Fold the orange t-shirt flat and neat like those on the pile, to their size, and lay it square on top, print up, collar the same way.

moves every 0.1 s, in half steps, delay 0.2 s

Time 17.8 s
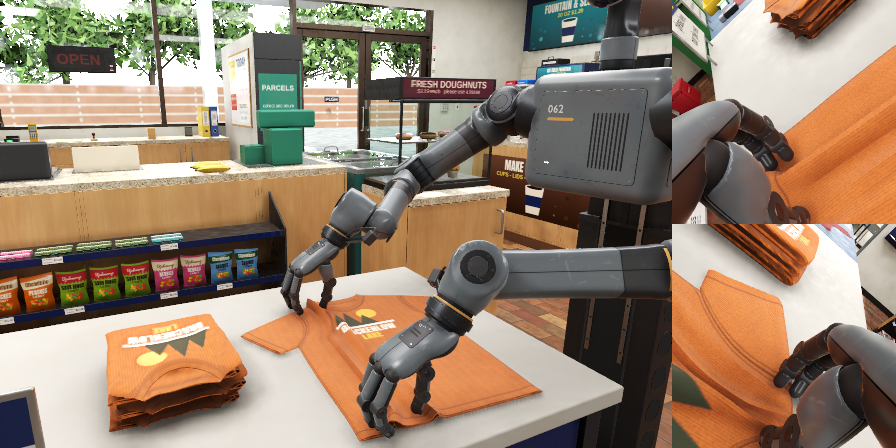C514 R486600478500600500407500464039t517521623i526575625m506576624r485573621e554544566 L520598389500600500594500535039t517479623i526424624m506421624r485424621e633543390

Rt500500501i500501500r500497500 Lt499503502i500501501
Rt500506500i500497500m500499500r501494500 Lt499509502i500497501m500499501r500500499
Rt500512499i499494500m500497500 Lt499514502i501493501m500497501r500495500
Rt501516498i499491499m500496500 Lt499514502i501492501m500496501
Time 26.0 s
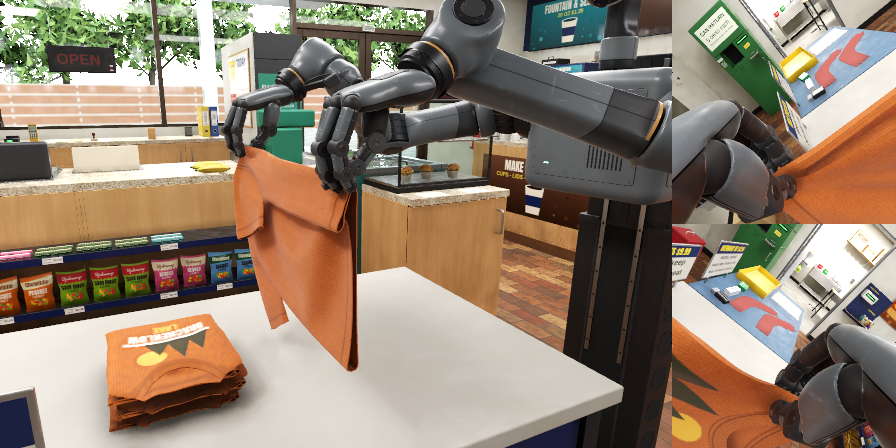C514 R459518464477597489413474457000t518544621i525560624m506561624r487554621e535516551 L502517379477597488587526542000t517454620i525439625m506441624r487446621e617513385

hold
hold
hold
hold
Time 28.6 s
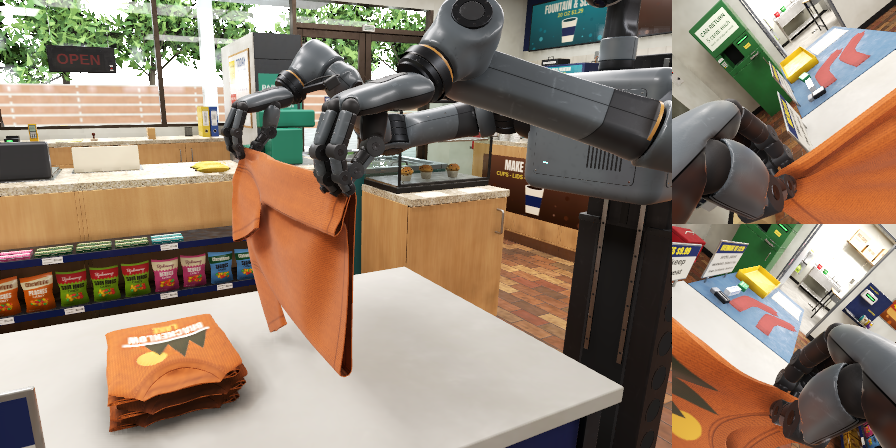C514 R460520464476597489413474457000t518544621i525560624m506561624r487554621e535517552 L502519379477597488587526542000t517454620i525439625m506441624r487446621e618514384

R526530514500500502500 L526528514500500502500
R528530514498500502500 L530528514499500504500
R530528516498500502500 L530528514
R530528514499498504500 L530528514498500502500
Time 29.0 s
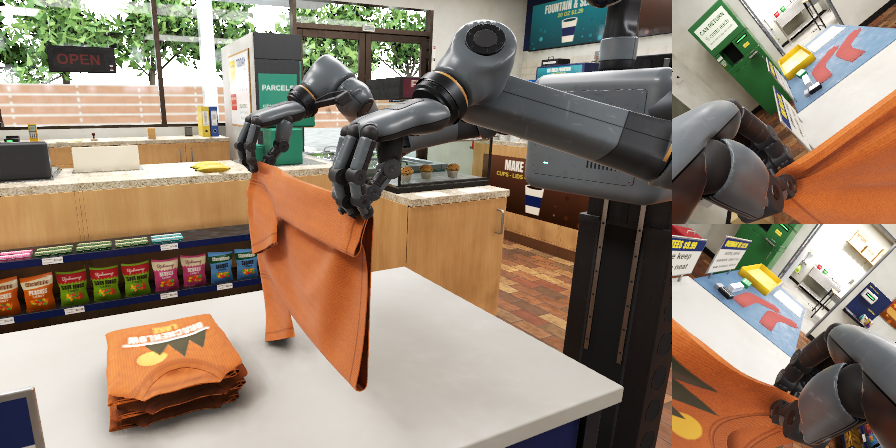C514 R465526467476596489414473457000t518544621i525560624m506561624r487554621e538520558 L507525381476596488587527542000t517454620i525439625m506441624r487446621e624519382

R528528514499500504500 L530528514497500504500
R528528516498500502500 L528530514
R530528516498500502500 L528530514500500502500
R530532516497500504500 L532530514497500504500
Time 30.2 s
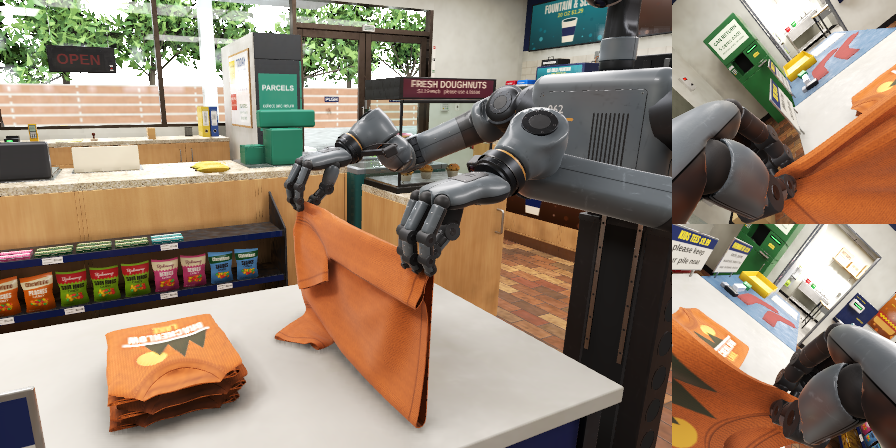C514 R485547477467593484417463459000t518544621i525560624m506561624r487554621e553532578 L527546391467593484584536541000t517454620i525439625m506441624r487446621e647534379

R534536517497500504500i498480492 L534536517497500504500
R532536516497500506500 L534538517497500506500
R532540518497500508500 L534540517497500506500
R534540519497500508500m500489496 L534540517497500506500
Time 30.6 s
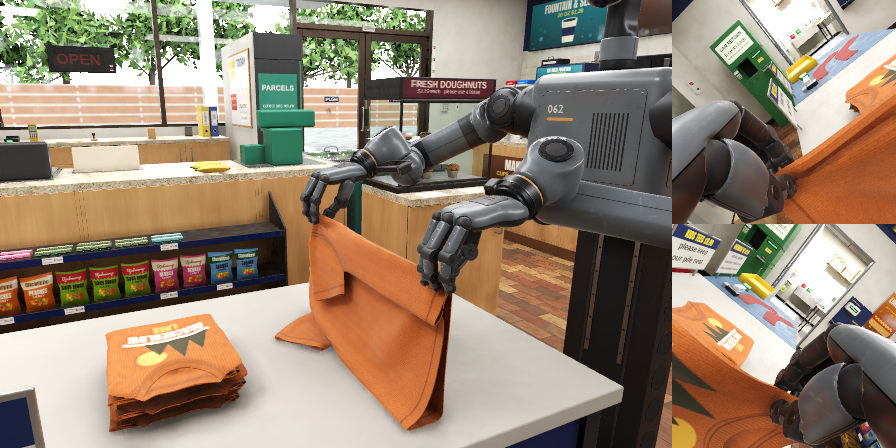C514 R493555480464592482418460459000t518544621i525560624m506561624r487554621e560535584 L535554395464591482582540540000t517454620i525439625m506441624r487446621e655539381

R534540519497500506500 L534540517497500506500
R532540518497500506500e540514521 L534540519497500508500e543514512
R532538516497500506500m500489495r500499500e542512520 L534540517497500508500
R534540517497500506500e546516518 L534540517497500506500
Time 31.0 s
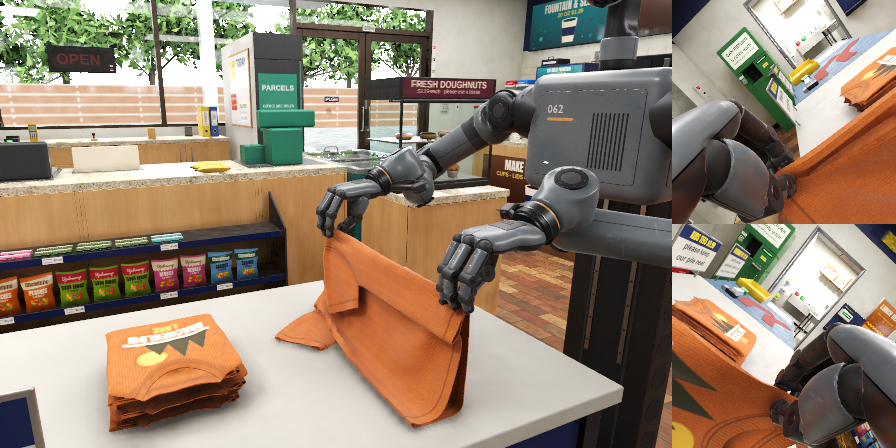C514 R501564485459589480421454460000t518544621i525560625m506560625r487554621e571540590 L543564399459589480580546539000t517454620i525439625m506441625r487446621e667544384

R534540519495500505500i498479492e548516516 L534540517497500506500
R532540518495500507500e549516514 L534540517497500508500
R530538518497502508500 L534538517497500508500
R530538516497500506500t503526487i498479491 L532538516497500506500
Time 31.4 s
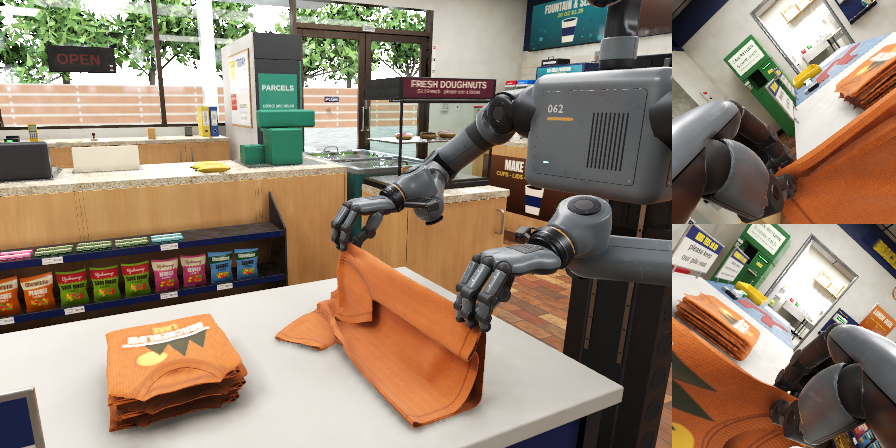C514 R508573488455586477423449461000t518544621i525560625m506560625r487554621e581543594 L550572402455586478577551538000t517454620i525439625m506441625r487446621e676547388

R530536514497500506500m500489495 L530536514497500506500
R528536516497500506500 L530536514497500506500
R528536516497500506500m500488495r500499500 L530536516497500506500
R528534516497500506500t503526486e544508506 L528536516497500506500
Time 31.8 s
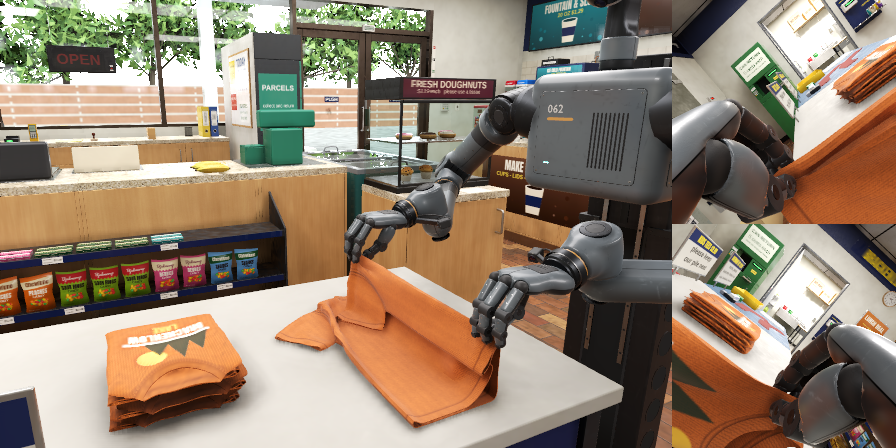C514 R514580491451584476425445463000t518544621i525560625m506560625r487554621e589546595 L556579405451584476575555537000t517454620i525439625m506441625r487446621e681549391

R528534516495500505500e542506504 L528536514497500506500
R526536516495500505500e540504503 L528534514497500508500
R526536514497500506500e536502503 L529534512497500508500
R523528511497500506500e526500501 L523528511
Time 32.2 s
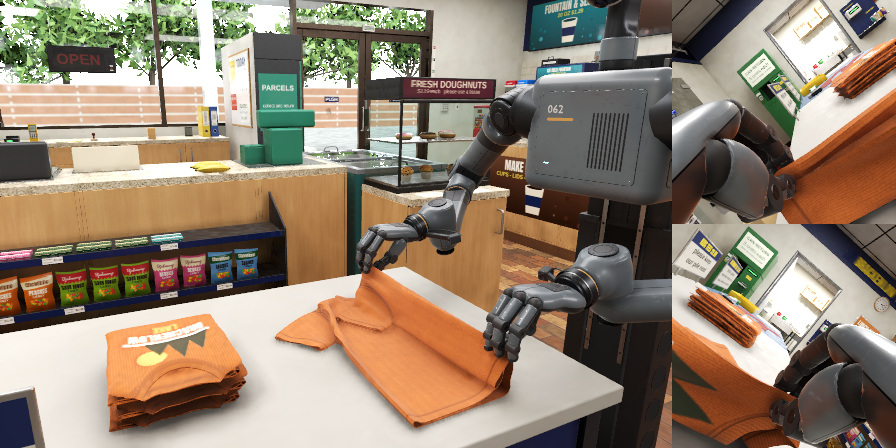C514 R520587494447581474428441464000t518544621i525560625m506560625r487553621e599548596 L562587408447581474573559536000t517454620i525439625m506441625r487446621e688551396

R517520508 L517520508498500502500
R513518508500500502500 L513518508498500502500
R513518508500500502500 L513518508
R513518510497500504500 L513516508499500504500
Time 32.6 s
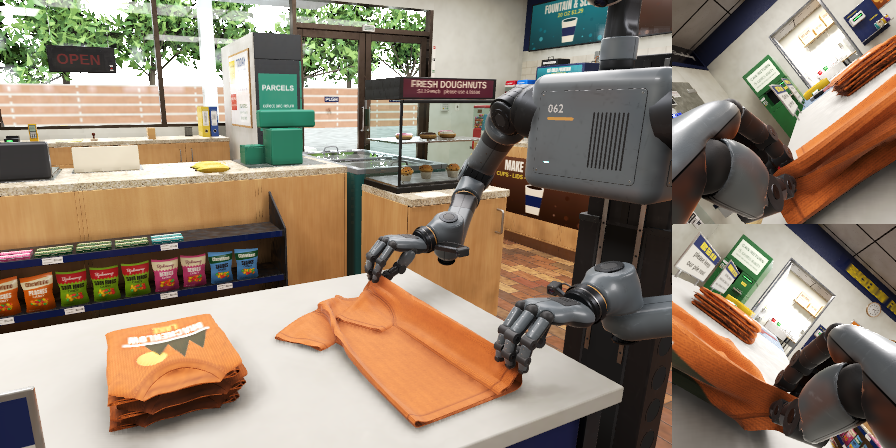C514 R525594497444578472430438465000t518544621i525560625m506560625r487553621e606548597 L568593411444578472570562534000t517454620i525439625m506441625r487446621e693552399

R513516508 L513516508
R507510505 L509510505
hold
hold
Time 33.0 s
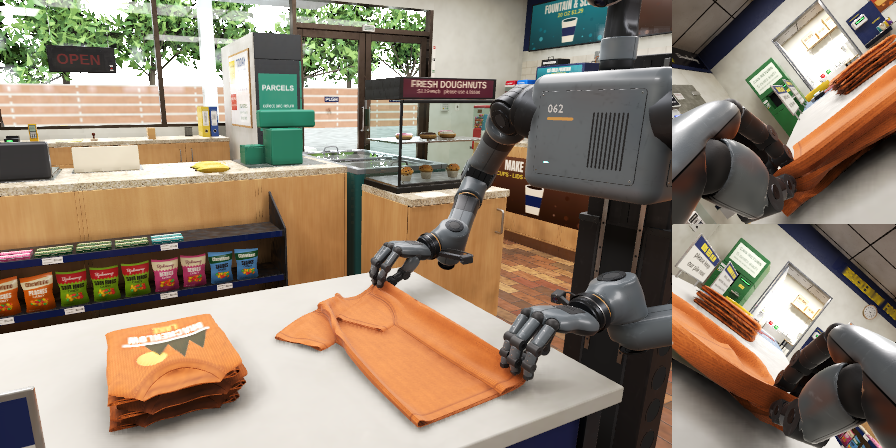C514 R528597499442577472431436466000t518544621i525560625m506560625r487553621e607548597 L570596412443577472569564534000t517454620i525439625m506441625r487446621e694552401

hold
hold
R507496505 L508498503
R513494508 L513494508
R517492510 L517492510
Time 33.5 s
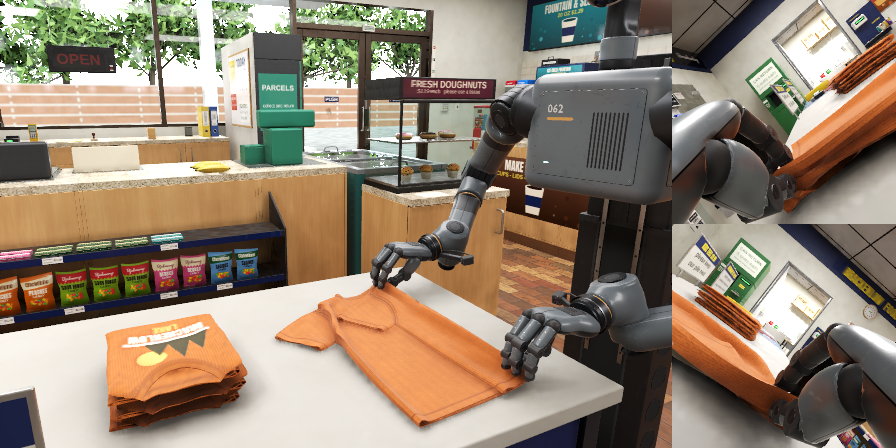C514 R528598499443577471431436466000t518544621i525560625m506560625r487553621e607547597 L570597413443577472569564534000t517454620i525439625m506441625r487446621e694552401

R517492510 L519494509498500500500
R515498510 L517498508
R513504508 L513502508
R513504508 L513506508e504494497
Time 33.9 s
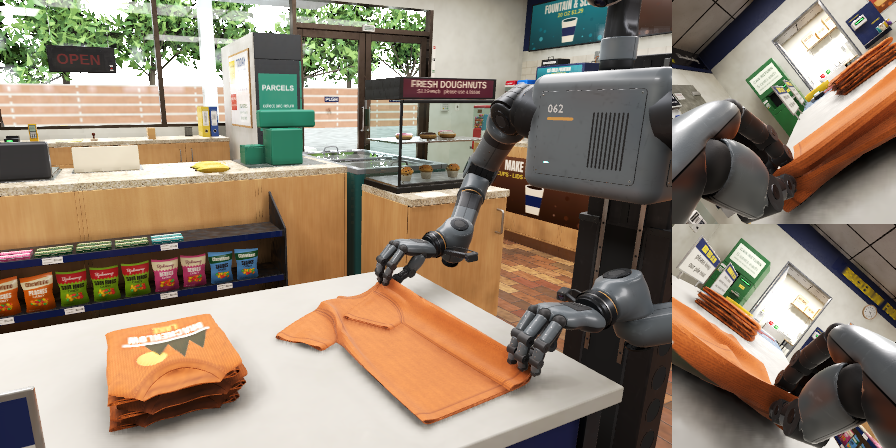C514 R532596501443577471431436466000t518544621i525560625m506560625r487553621e610544600 L574595415443577471569564534000t517454620i525439625m506441625r487446621e697550401

R513504508 L513506508
R513506508 L513504508
R513504508 L513504508
R507502505 L508502503
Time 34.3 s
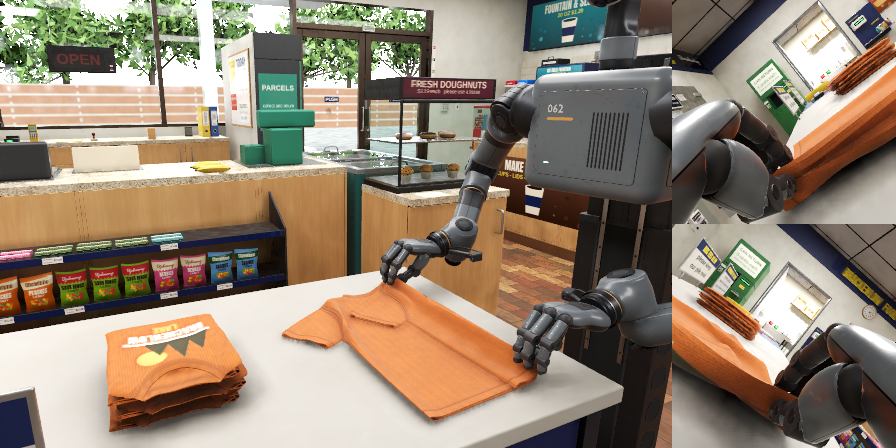C514 R534597502443577471431436466000t518544621i525560625m506560625r487553621e611543601 L576596416443577471569564534000t517454620i525439625m506441625r487446621e698550401

hold
hold
R500500500 L500500500
Lt504477488
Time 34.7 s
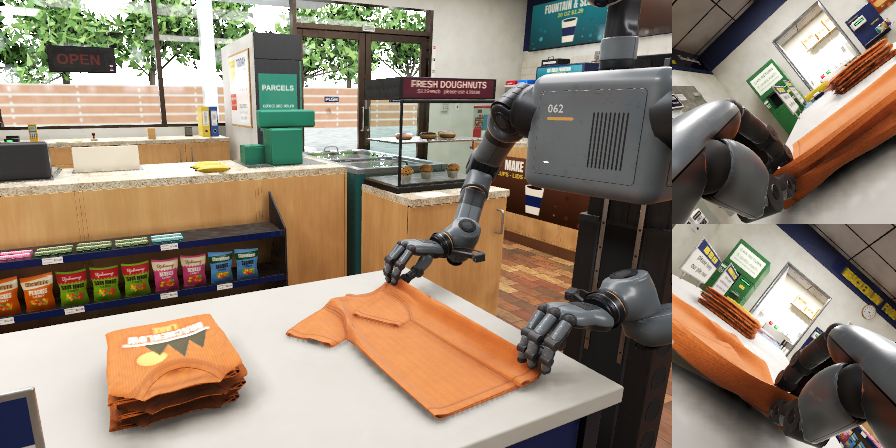C514 R536597503443577471431436466000t518544621i525560625m506560625r487553621e612542601 L578597417443577471569564534000t517454620i525439625m506441625r487446621e699549401

R502498502t502518492i499483494m500491496r500502500 L500496500t502485493i499516494m500508497r500499500
R500494502t500502499i499493497m500496498r500505500 L500494500t500501500i499507498m500503499r500496500
R500492500t499488502i500502499m500502499r499508500 L500494500t500514503i500499500m500497500r499492500
R500492500t498490502i500500499m500500499r500505500 L500494500i500501500m500499500r500495500
